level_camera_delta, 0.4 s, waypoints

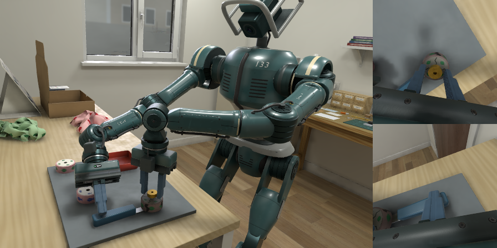R -176 423 580, 32 61 -72, -91 0 -41, 0. L -62 408 654, -1 100 0, 93 1 -37, 37. Base. Camera 1272, 2 31 95, 100 -8 0

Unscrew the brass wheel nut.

R500509502502500500500 L500503498500500500463
